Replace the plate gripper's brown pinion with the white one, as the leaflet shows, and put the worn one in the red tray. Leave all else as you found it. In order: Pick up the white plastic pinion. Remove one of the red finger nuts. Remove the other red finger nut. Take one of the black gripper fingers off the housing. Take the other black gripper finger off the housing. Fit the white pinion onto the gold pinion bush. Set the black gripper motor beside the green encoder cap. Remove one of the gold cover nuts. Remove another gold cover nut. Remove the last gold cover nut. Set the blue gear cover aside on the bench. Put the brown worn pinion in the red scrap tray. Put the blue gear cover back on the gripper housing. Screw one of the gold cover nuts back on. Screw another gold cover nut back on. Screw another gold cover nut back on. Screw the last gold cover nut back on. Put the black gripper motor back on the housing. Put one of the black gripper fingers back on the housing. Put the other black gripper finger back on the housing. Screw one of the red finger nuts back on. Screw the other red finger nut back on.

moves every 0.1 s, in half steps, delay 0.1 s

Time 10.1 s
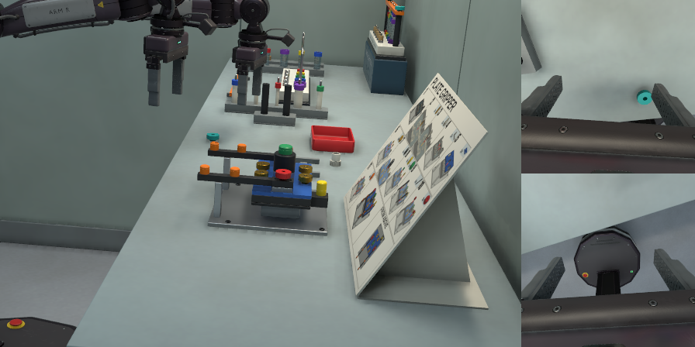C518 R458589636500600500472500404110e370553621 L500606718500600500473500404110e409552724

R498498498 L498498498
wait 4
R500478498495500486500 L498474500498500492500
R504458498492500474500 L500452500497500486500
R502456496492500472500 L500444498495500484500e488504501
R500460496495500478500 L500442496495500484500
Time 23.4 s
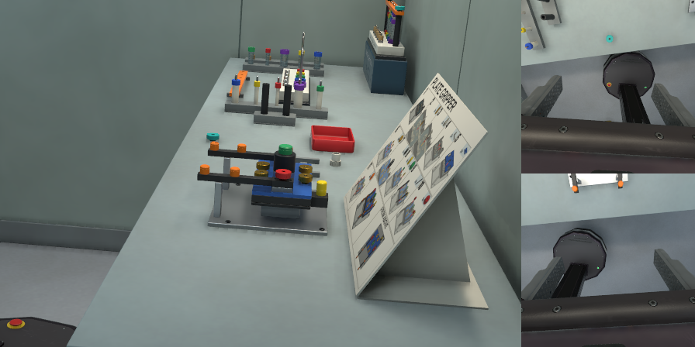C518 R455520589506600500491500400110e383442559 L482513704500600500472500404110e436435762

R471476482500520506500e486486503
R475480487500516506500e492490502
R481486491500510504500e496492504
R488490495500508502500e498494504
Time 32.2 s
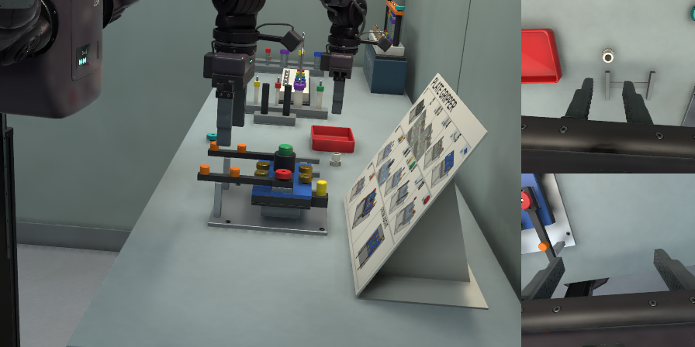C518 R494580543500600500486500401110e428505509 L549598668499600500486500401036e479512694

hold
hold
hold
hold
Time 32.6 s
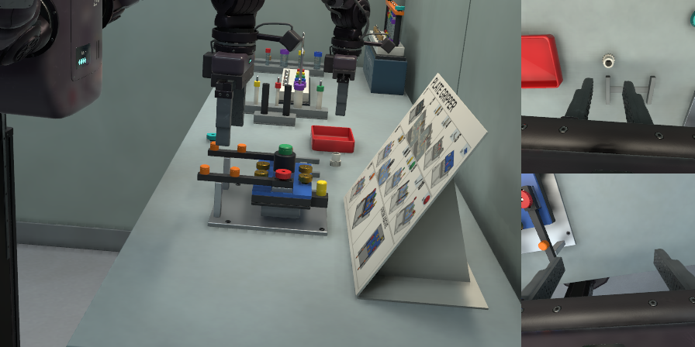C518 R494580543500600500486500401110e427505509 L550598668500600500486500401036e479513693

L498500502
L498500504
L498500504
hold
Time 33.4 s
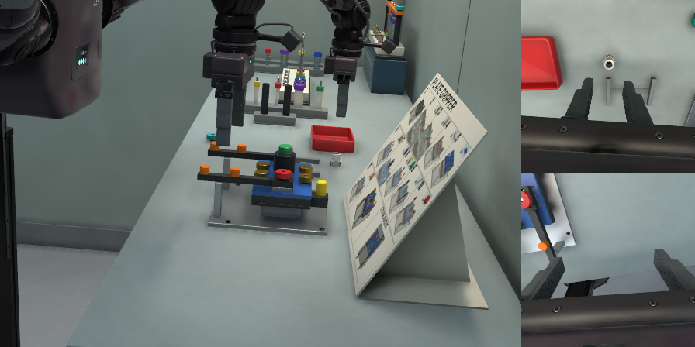C518 R494580543500600500486500401110e428505509 L551601668500600500486500401036e480514694

L496562500e518550507
L494552500
L494538502
L496518500
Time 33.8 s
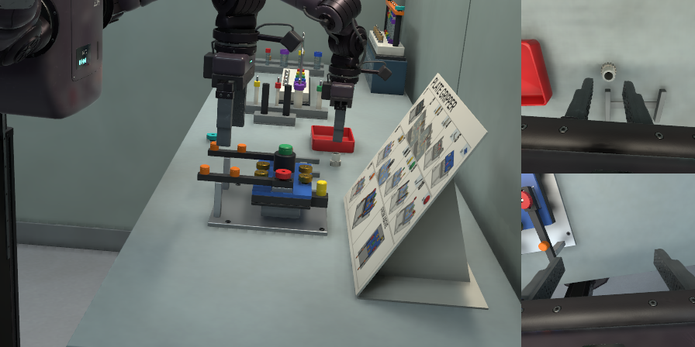C518 R494580543500600500486500401110e428505509 L550614668500600500486500401036e483523697

hold
L498498500
hold
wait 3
L496496500
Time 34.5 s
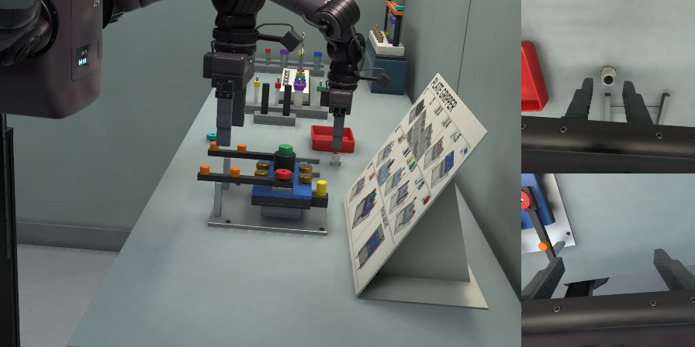C518 R494580543500600500486500401110e428505509 L550617668500600499486499401036e483525697

hold
hold
hold
L498518502
L498534502
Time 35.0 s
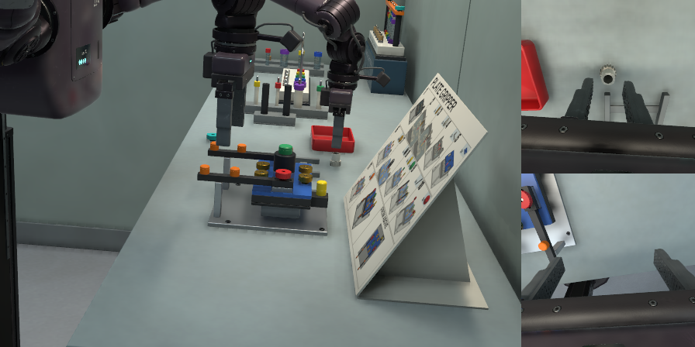C518 R494580543500600500486500401110e428505509 L550617668500600499486500401036e483525697

L496536502e510532495
L496526500e510532495
hold
hold
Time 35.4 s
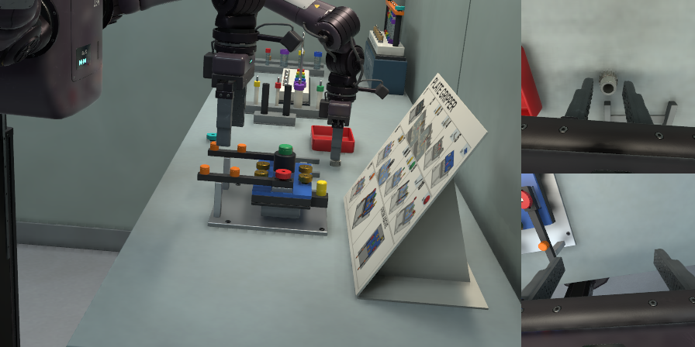C518 R494580543500600500486500401110e428505509 L550624668500600500486500401036e484530697

hold
L498500502
L498500502500500500464
hold
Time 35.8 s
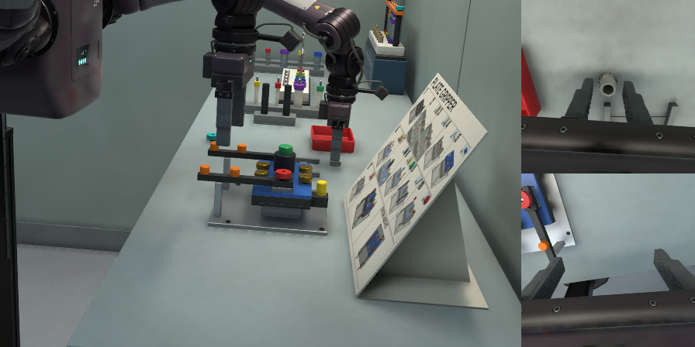C518 R494580543500600500486500401110e428505509 L550624668500600500486500401036e484530698

hold
hold
hold
hold
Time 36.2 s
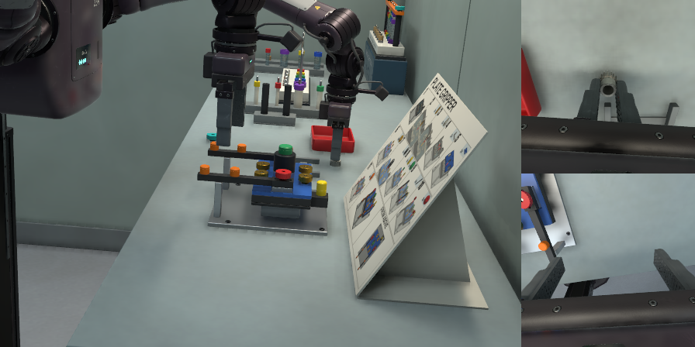C518 R494580543500600500486500401110e428505509 L550624668500600500486500401018e484530698

L498494500500502500500
L498472500500506500500
L496448502500510500500
L492424503500512500500
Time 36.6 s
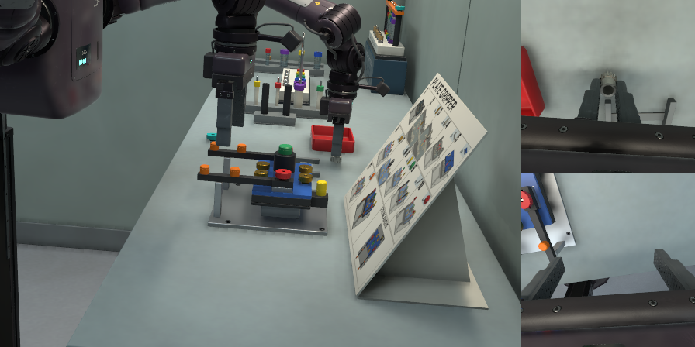C518 R494580543500600500486500401110e428505509 L550620668500600500483500402018e484529697

L486410505500514500500
L475404508500514500500
L463406513500512500500e473446516
L446416520502512500500e460440527
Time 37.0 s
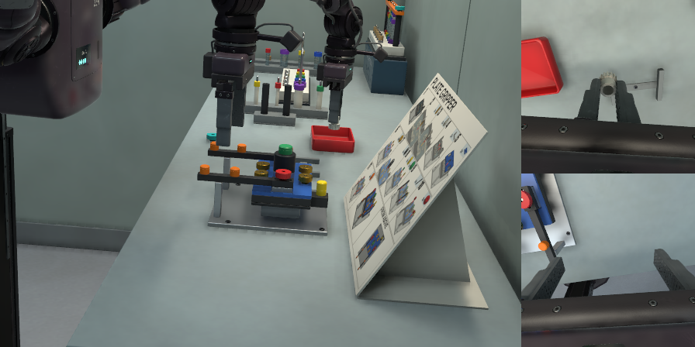C518 R494580543500600500486500401110e428505509 L546601669500600499473500404018e480520701

L430430525502514500500e451446540
L416450530500514502500e448466556
L407466535500512502500e441474562
L405482537500512502500e439480562
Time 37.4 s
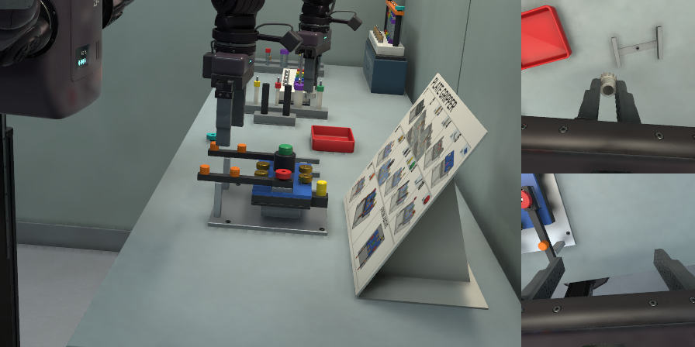C518 R494580543500600500486500401110e428505509 L531587675501600500463500407018e468508711

L407494535500514502500e443496562
L418500530500514502500e452510555
L432500523500512502500e463514541
L461500513
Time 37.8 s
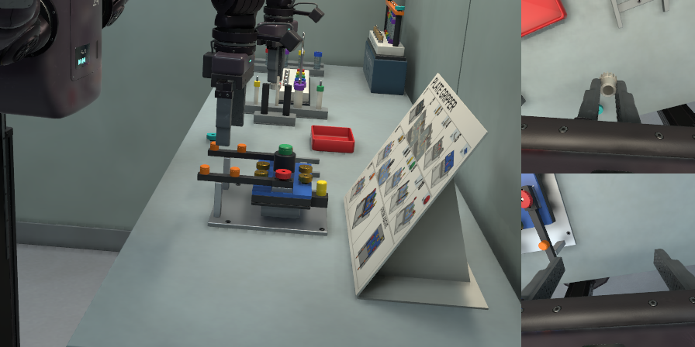C518 R494580544500600500486500401110e428505509 L512586682500600500454500411018e454507726

hold
hold
hold
hold
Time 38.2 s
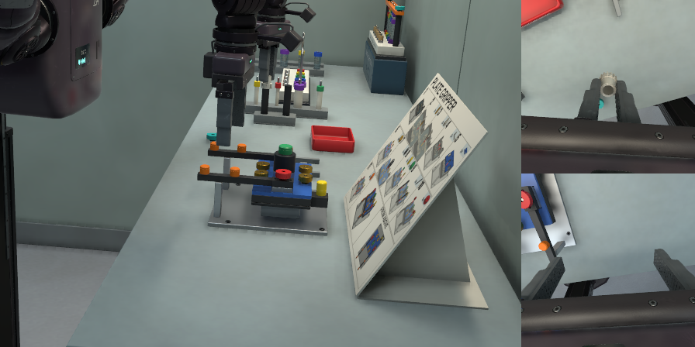C518 R494580543500600500486500401110e428505510 L509586683500600500452500412018e452508729

hold
R508504521500498500460e517488517
R523510542500498500460e532480534
R532516559500498500460e545484543
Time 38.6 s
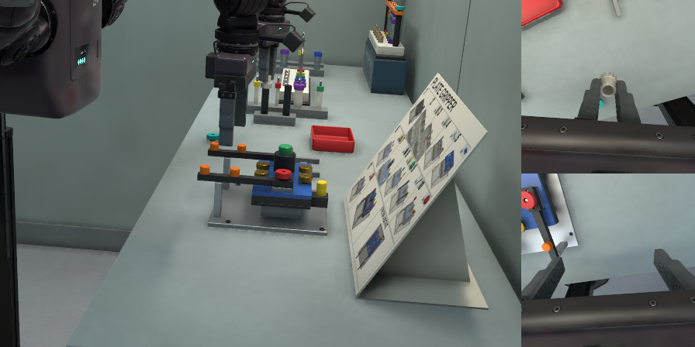C518 R495580546500600500486500401110e429504511 L509585682500600500452500412018e452508729

R537518571e555494546
R540520577500498498500e560500551
R540520577500496498460e560502555
R539518573502496500460e558506557
